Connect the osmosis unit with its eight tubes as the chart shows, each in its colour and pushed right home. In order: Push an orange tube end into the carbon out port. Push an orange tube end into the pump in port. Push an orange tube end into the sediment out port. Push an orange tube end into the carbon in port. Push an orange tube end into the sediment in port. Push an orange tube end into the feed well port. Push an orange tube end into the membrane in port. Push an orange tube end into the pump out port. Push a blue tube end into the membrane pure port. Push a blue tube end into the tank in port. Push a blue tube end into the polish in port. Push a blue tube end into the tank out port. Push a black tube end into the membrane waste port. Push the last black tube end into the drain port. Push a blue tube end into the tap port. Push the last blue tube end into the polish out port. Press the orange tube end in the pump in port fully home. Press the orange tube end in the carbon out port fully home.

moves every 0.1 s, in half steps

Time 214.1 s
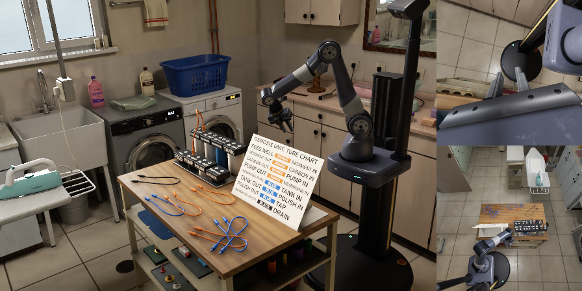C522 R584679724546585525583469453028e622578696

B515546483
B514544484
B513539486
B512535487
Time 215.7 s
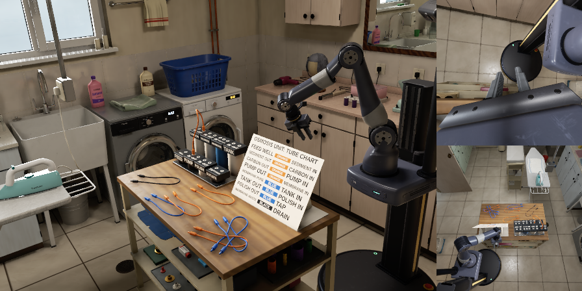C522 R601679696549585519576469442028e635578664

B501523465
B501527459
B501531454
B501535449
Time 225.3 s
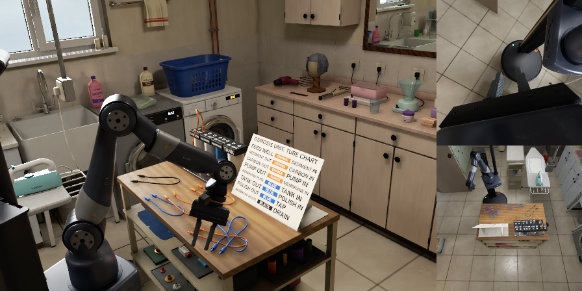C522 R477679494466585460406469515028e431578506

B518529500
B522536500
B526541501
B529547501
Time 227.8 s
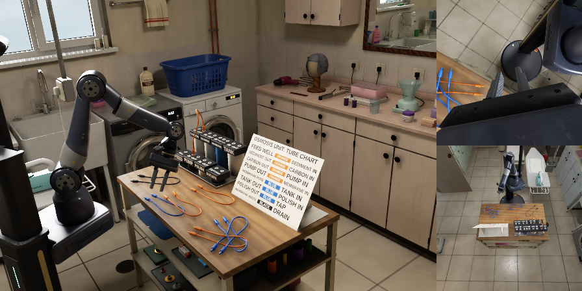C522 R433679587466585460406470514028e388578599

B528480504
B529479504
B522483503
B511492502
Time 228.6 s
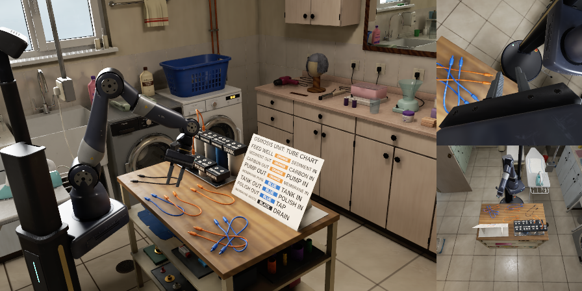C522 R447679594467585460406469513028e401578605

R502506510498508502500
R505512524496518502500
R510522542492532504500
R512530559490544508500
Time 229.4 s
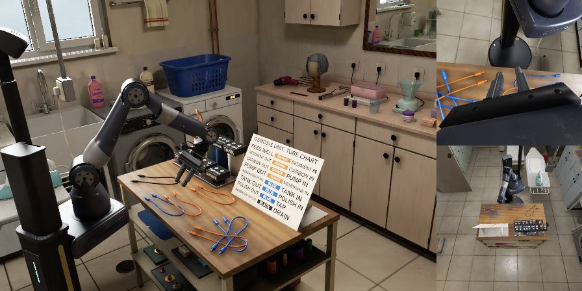C522 R452688615442577474429468563028e422592613

R515534573488556507500
R515534573488554507500
R515536573490556508500
R515536573490556508500
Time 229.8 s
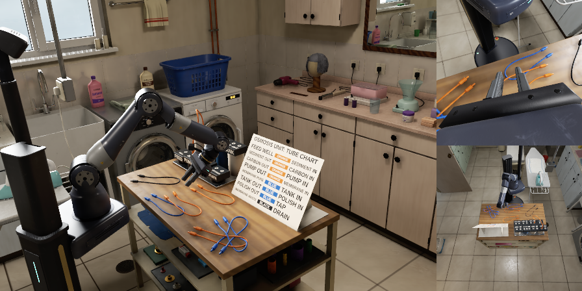C522 R456696631431572494464473589028e432603617

R517534571488556507500
R517534571488556507500
R515536573488556507500
R515536573488556507500
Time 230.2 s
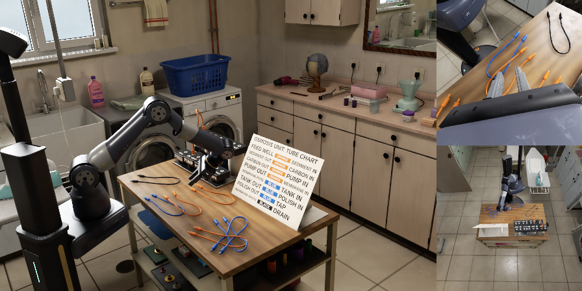C522 R459702644428568513500480598028e438611619

R517536573488558505500
R517536571488558505500
R515538567490556506500
R515544567490556506500
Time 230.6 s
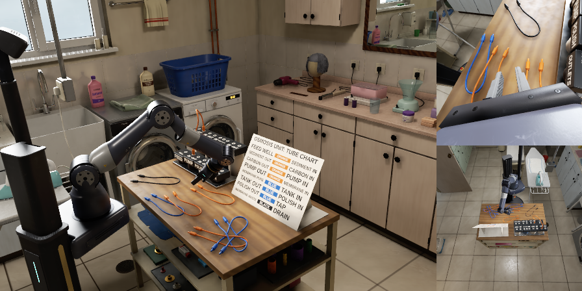C522 R463711662437567539546493588028e440616621

R514550557490548506500
R510554544492540506500
R507544524496524502500
R504530510498510500500
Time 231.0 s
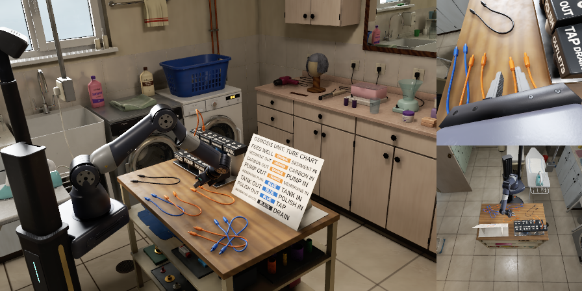C522 R465721672447568551569500572028e442621624

R500516502
hold
hold
hold
R494506508498500498500
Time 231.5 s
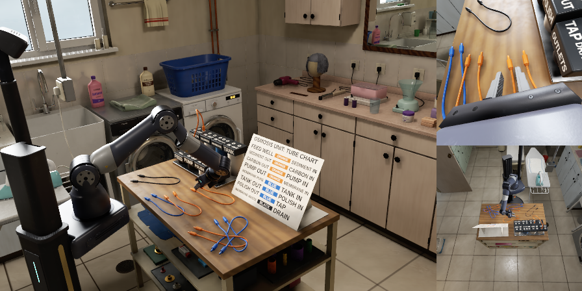C522 R466723672448568552570500571028e443622624

R485512515498502496500
R477520523496502496500
R477524525496500496500
R481524521
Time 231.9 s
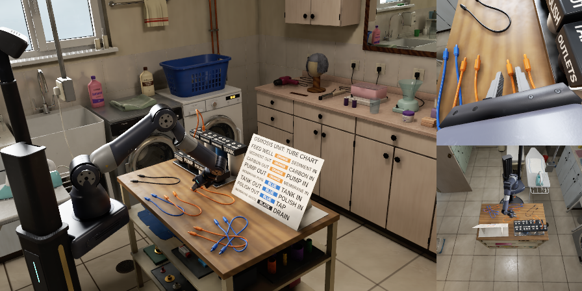C522 R462727677450571550571500571028e441621628

R485524513
R490520508
R494516506
hold
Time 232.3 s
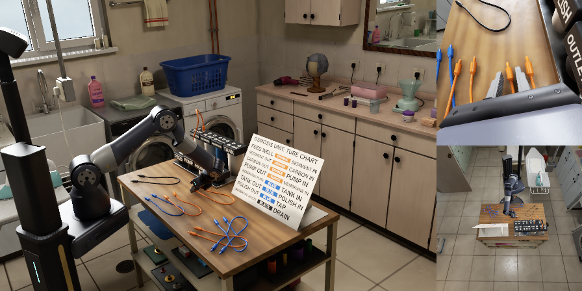C522 R459731680450571550571500571028e441623630

hold
R500502500500500498472
hold
hold
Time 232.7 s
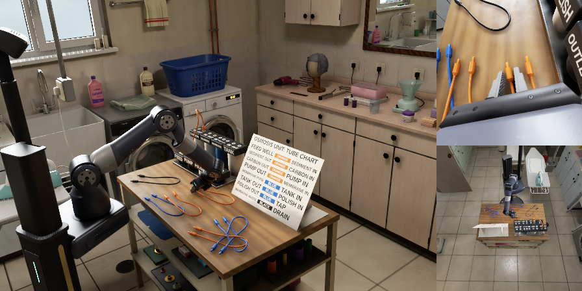C522 R459731680451571550571499571018e441623631

hold
hold
hold
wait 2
R500492498500498498500
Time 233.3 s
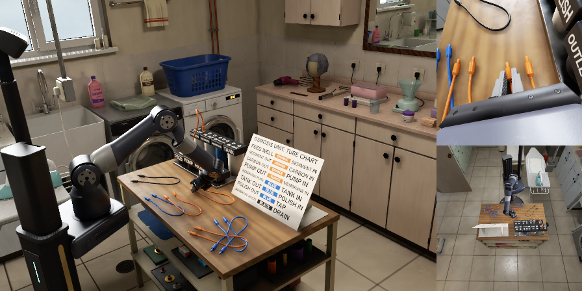C522 R459731680451571550570499571013e441623631

R502480496500494494500
R506460496501488484500
R508444496503480474500
R506432498504472462500
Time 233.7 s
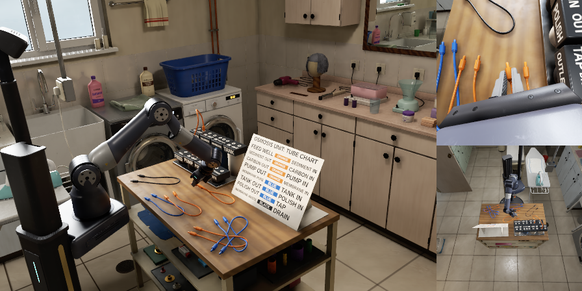C522 R461721679456578546561488579013e437615630

R504426500504468456500
R500422500504466454500
R498424500504464454500
R494420502504464452500
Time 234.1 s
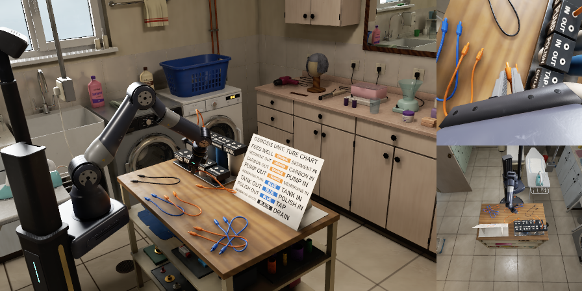C522 R461706679472588540534470589013e423598628

R492420504504464452500
R490422504504464454500
R490426502504466454500
R488424501506466454500
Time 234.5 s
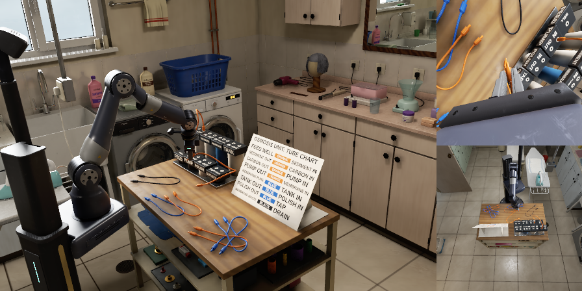C522 R459686680498592538492462592013e405584623

R488422501506464454500
R488424501504464454500
R486424501504466452500
R484426499506466454500
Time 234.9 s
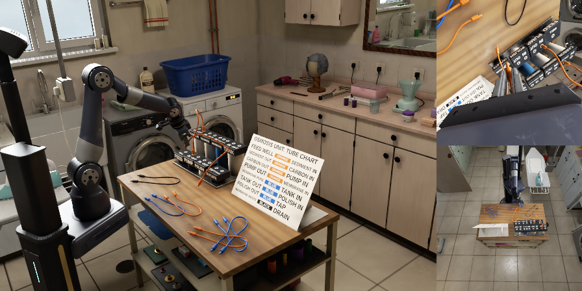C522 R456669680519588544454469583013e388575614

R484420499506466454500
R484414501504472462500
R480406507503478470500
R465414525503484480500
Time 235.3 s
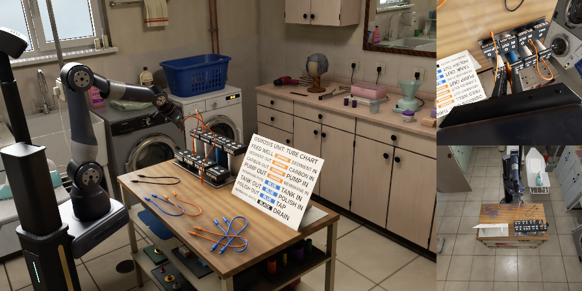C522 R451649681532580551432482571013e373571604

R446428544501490488500
R427462565500494494500
R413498576502496494500
R413532578502496494500
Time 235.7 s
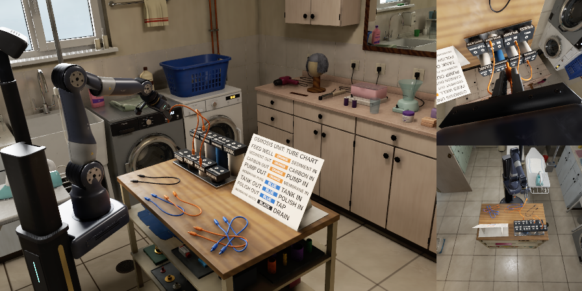C522 R435643696535577553428486568013e367571601

R419556573502494496500
R433586559502494496500
R452604544502496494500
R481610525500496494500
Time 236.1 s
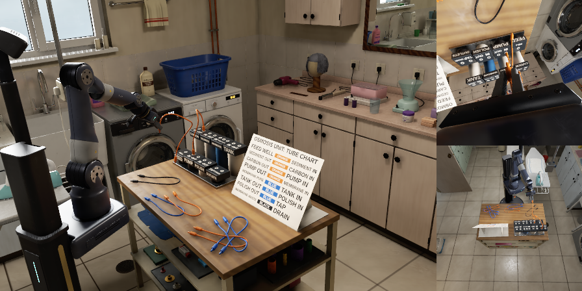C522 R422662708537575555425489565013e371572610

R516604509500494494500
R558580502502494494500
R592546506502496494500
R607520529500496494500
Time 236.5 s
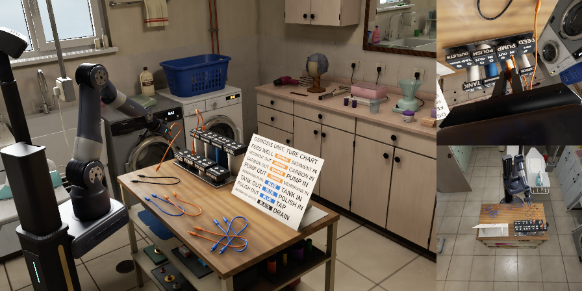C522 R436676710537574557422492562013e380575623

R612506555500496494500
R607500575500496492500
R601500582500496492500
R594502586502496492500
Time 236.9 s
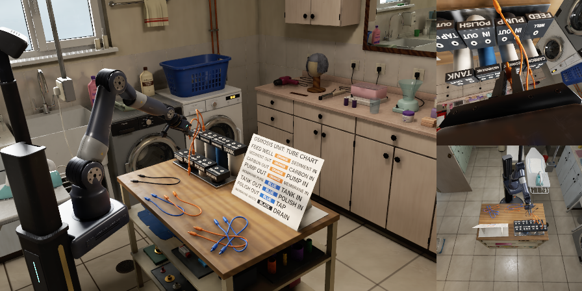C522 R459676727539572558419496559013e394584637

R594502588502496494500
R592504588502496494500
R588508586502496494500
R577516579502496494500
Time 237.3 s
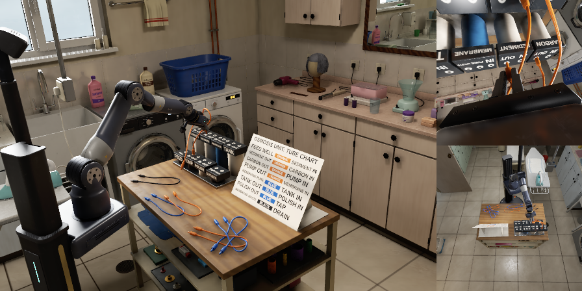C522 R479678746540570560417499556013e407599650

R561518565502496494500
R538514544
R517510523
R506506510
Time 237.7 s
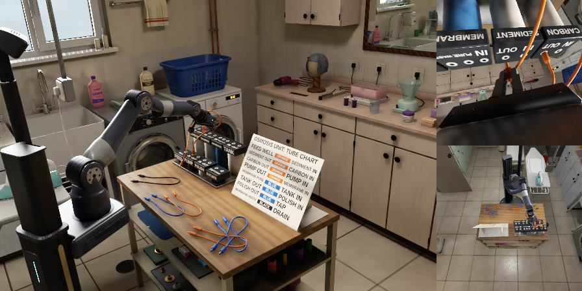C522 R487680754540569561417500555013e413611657

hold
hold
hold
hold
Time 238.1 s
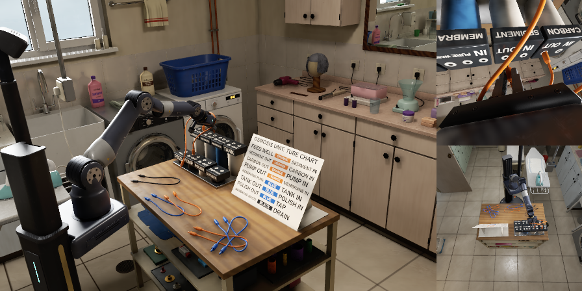C522 R487681754540568561417500555013e413612658

hold
hold
hold
hold
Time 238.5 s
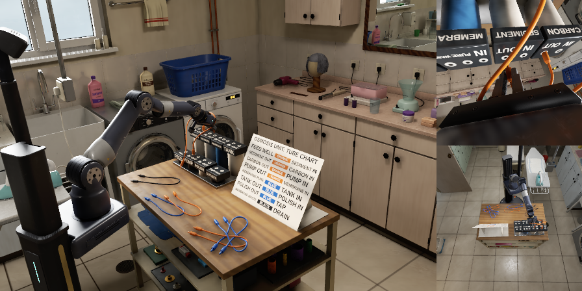C522 R487681754540569561417500555013e413612658

hold
hold
hold
hold
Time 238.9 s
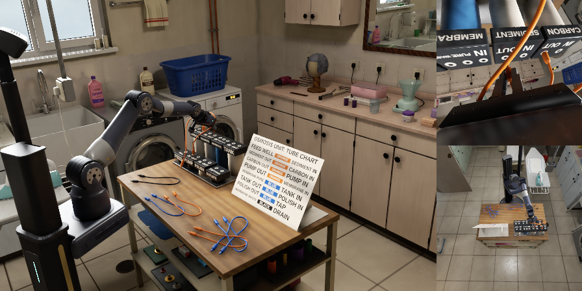C522 R487681754540569561417500555013e413612658

hold
R500504500
R502510500498500500500
R502512500
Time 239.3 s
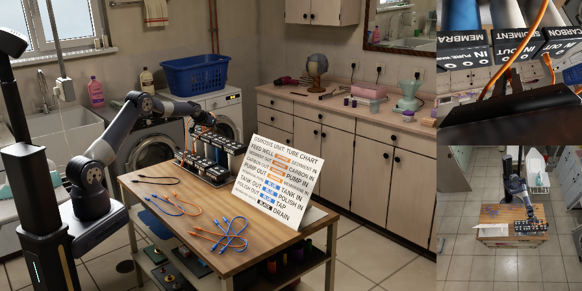C522 R487682755540569560417501555013e413613658

R502510500498500498500
R502506500
hold
hold
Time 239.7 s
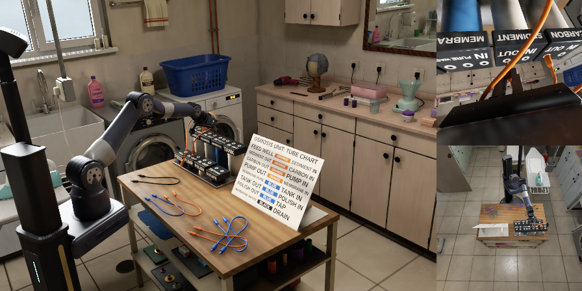C522 R488683755541569559417502555013e414614659

hold
R500502500502500500500
R500506500
R500510498
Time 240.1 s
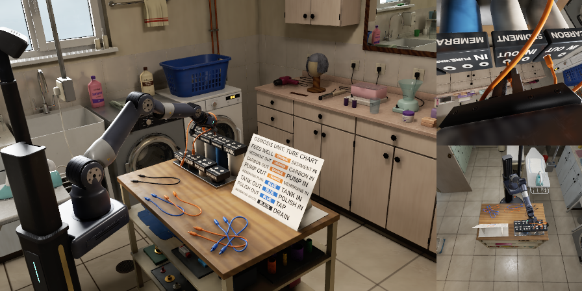C522 R488684755541569560417502555013e414614659

R498510498
R500510500
R500508500
hold
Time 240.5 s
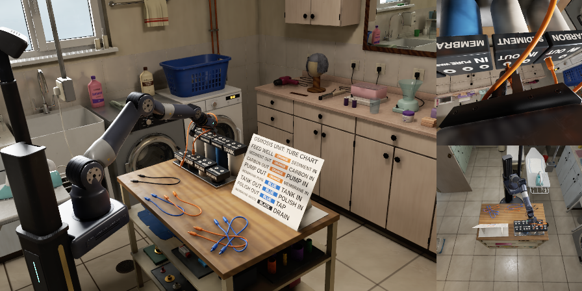C522 R487685755541569560417502555013e414615659

hold
hold
hold
R500514500
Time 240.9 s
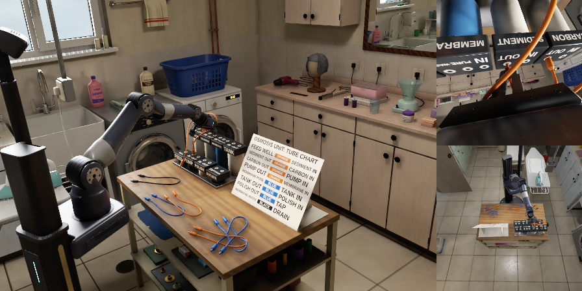C522 R488685755541568560417502555013e414615659

R500526498
R500532498
R500532498
R500532500
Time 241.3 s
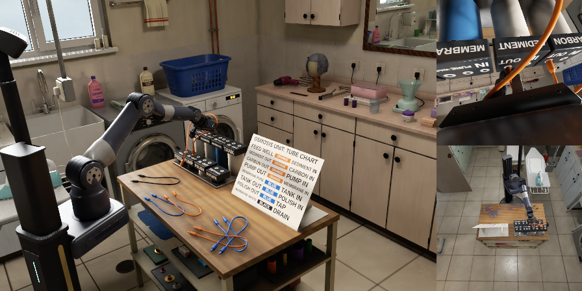C522 R487688755542567561417502555013e414615659

R500528500
R500512498
R500504498
R500500498
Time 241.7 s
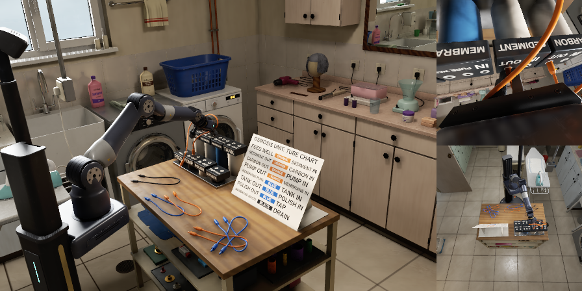C522 R488688755541568560416501555013e414616659

R500496498
hold
hold
R498496498500500500515
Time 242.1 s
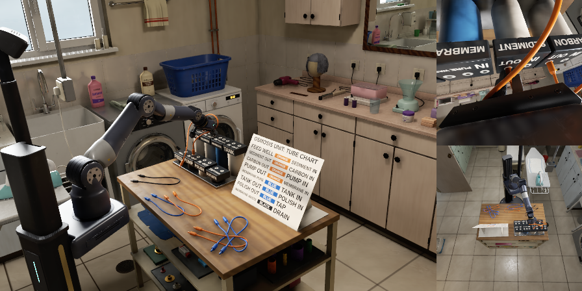C522 R488688755541569560416501555014e415616659

hold
R498500498
hold
R496500494
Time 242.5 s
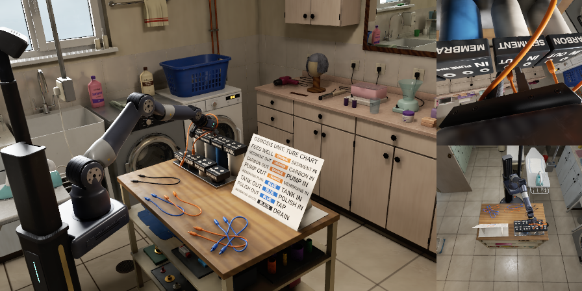C522 R487687755541569560416501555028e414615659

R491496486
R475490467
R454484446500498502500
R437480429496492510500
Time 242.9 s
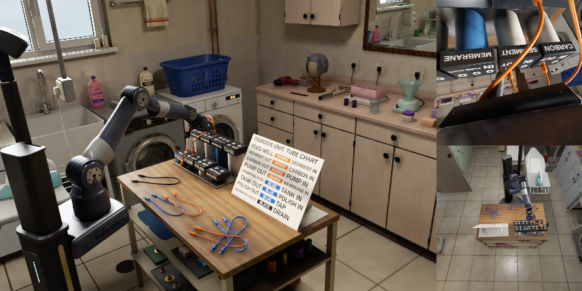C522 R480684746539570560416500554028e411606655

R425482423491482520500
R421488425487472529500
R417494428484466537500
R417508438484462543500
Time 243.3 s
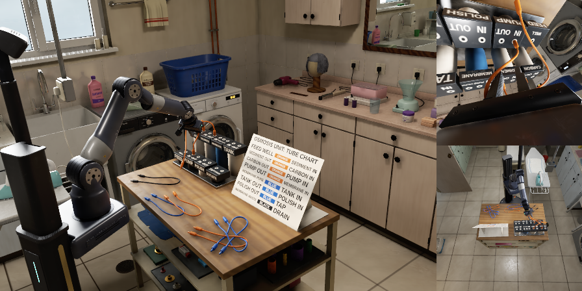C522 R462682731509581558408484536028e407595644

R416526450482460543500
R429546467484464539500
R447564482487470531500
R468564491491478522500
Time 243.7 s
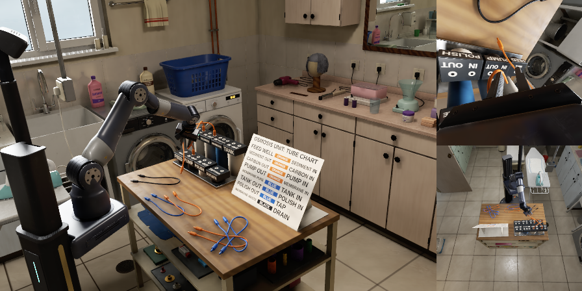C522 R448692725474584547409463516028e412599645

R484548495495488514500
R494528498498496506500
hold
R498504498
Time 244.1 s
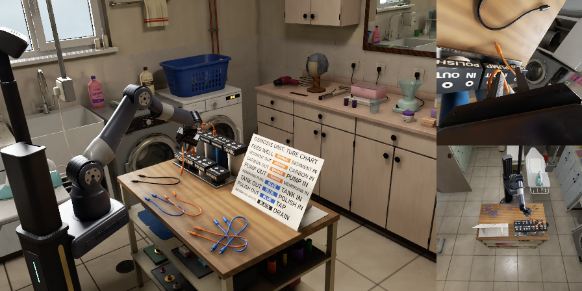C522 R447697724469584545410460514028e415604648

hold
hold
hold
R496514500496502496500
R492528500495502488500
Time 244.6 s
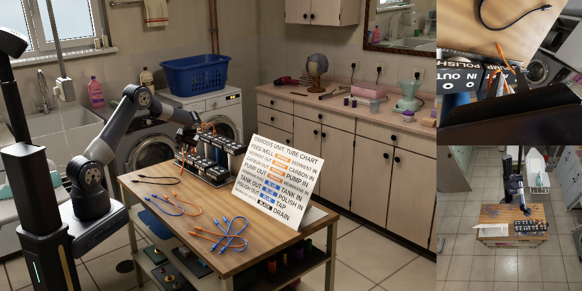C522 R447699724472585544409462515028e414604648

R486548499491502478500
R484562497487504471500
R482566497487506473500
R482562497491504480500
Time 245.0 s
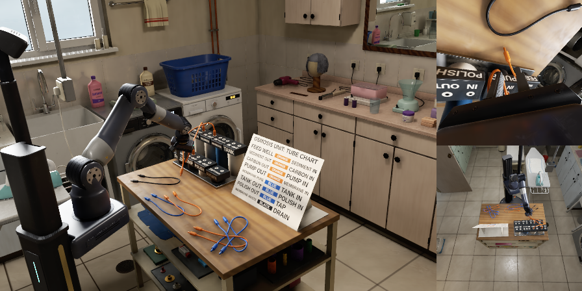C522 R444711725490592537404482520028e410603652

R486550497495502488500
R490532494496502496500
R492520492496502500500
hold
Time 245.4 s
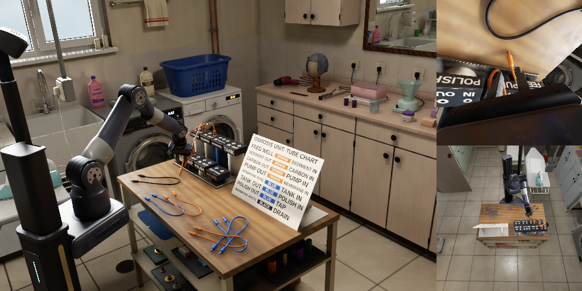C522 R443716725495593536403487521028e408605655

hold
hold
R490520492496502504500
R488534494494504504500
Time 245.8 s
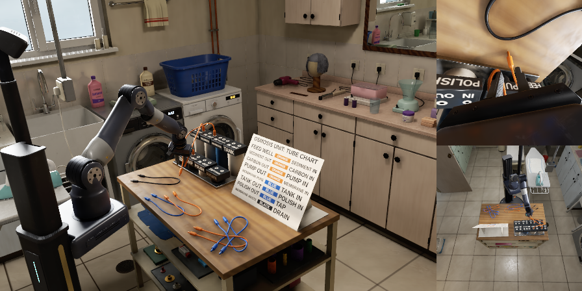C522 R442717726495593536403487521028e408605655

R482548493492504506500
R478558493490504508500
R480560493490504508500
R482560489490504508500
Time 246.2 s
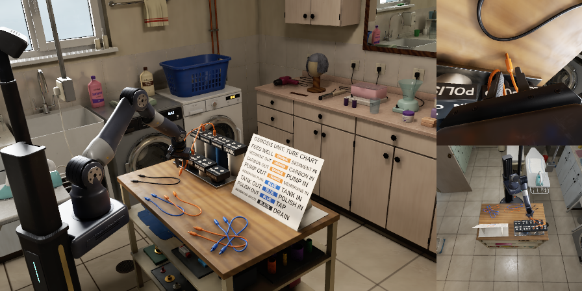C522 R442722729497593536404488524028e408609659

R483558487
R481556485488502511472
R481554481
R479550479488500511500
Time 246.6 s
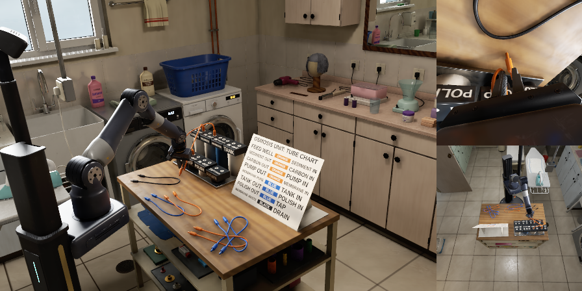C522 R442724730498593536404489525010e409611660

hold
hold
R477548477
hold
